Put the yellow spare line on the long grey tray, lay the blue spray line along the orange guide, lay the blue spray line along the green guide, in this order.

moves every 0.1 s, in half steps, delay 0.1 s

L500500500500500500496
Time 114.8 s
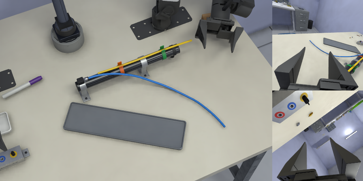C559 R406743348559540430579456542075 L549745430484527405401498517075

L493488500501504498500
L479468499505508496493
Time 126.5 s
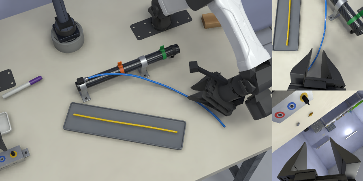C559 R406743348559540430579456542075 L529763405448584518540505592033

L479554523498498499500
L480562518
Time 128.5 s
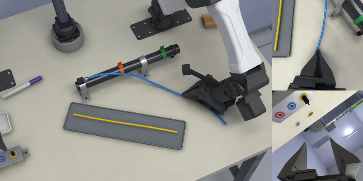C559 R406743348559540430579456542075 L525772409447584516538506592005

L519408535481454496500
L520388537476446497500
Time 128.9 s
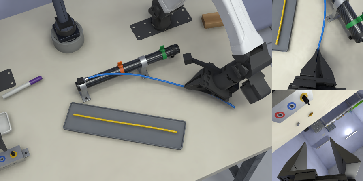C559 R406743348559540430579456542075 L528764413449586505525510596005

L489396573474440505500
L487408585474440508500
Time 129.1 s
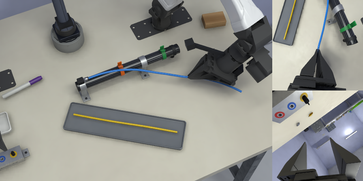C559 R406743348559540430579456542075 L530756417451587492513516598004

L482420592475440511500
L477442598477444512500
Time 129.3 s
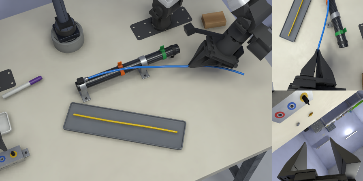C559 R406743348559540430579456542075 L530750422454586480500522597004

L472466597478448513500
L473490589479458511500
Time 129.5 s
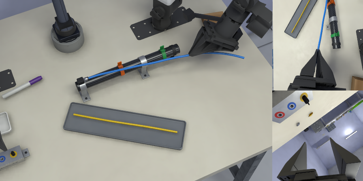C559 R406743348559540430579456542075 L530747427456585472490527596004

L479506574480466507500
L486510550
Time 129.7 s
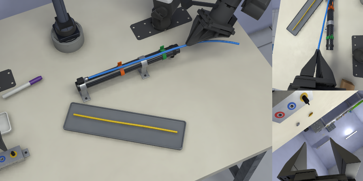C559 R406743348559540430579456542075 L528744436459582461473530592004

L493508528487490499500
hold
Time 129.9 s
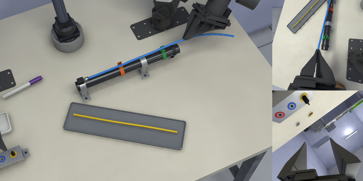C559 R406743348559540430579456542075 L527745441460580456465531588004

hold
L503500499
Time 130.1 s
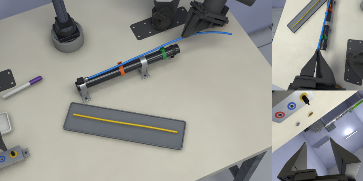C559 R406743348559540430579456542075 L526745442460579454463532587004

L503502499
L510516503
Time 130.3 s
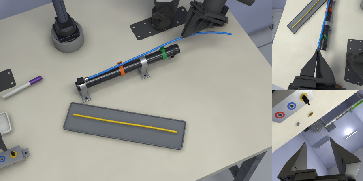C559 R406743348559540430579456542075 L526745443460579453464533587004

L515532509500500496500
L517544510
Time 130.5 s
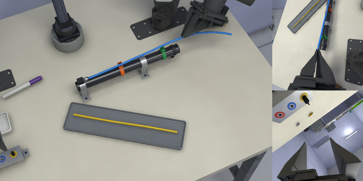C559 R406743348559540430579456542075 L526745443460579453464534587004

L518554509
L519550507501502494500
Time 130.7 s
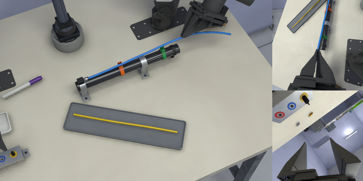C559 R406743348559540430579456542075 L526746443459578453464533587004

hold
hold
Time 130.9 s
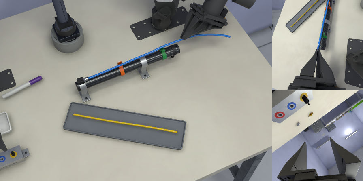C559 R406743348559540430579456542075 L526748443458578453463533587004

L517522503
hold
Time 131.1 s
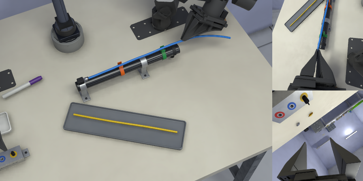C559 R406743348559540430579456542075 L526750444458578453463533587004

L514520504
L514528508
L511536513502502492500
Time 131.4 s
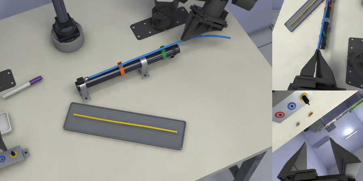C559 R406743348559540430579456542075 L526751444458578453464533587004

L512546514
L512550514501502494500
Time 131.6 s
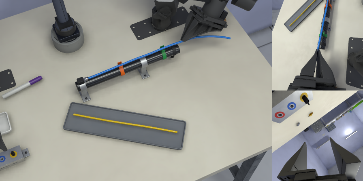C559 R406743348559540430579456542075 L526751444458578453464533587004

L514546511
hold
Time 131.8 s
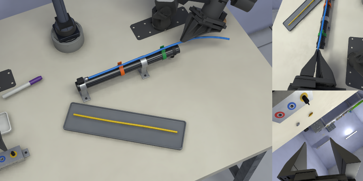C559 R406743348559540430579456542075 L526754445458578453463532587004

hold
L516522505502502489500
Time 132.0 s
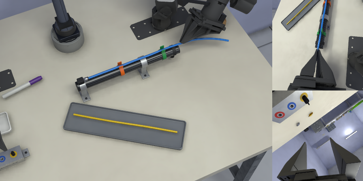C559 R406743348559540430579456542075 L526755445457577453463532587004

hold
L516518505
L510512503501502494500
L506506501500500496522
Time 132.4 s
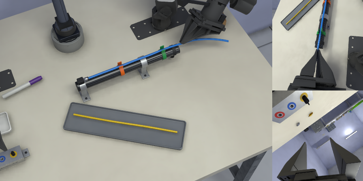C559 R406743348559540430579456542075 L526756445457577453463532587004

L504504500501500498500
L504504500
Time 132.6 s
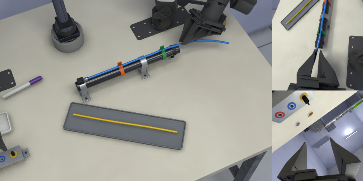C559 R406743348559540430579456542075 L526756445457577453464532587024

hold
L503500502501500498509
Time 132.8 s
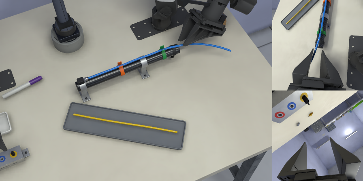C559 R406743348559540430579456542075 L526756445457577453464532587026

L506482506
L510460506501500498515
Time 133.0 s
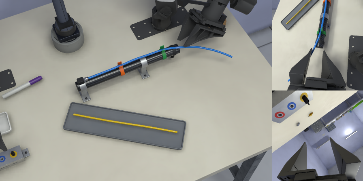C559 R406743348559540430579456542075 L526756445457577453464532587035

L519434500
L526408488499500497517
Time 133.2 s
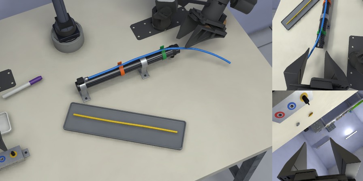C559 R406743348559540430579456542075 L526755445457577453463532587050

L532394466499500495500
L531390448499496495508
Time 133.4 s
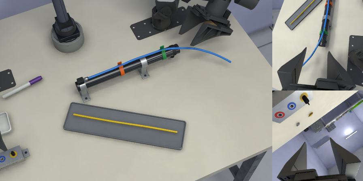C559 R406743348559540430579456542075 L529751444458578453463533587067

L524400440498494496500
L516416442497490498500
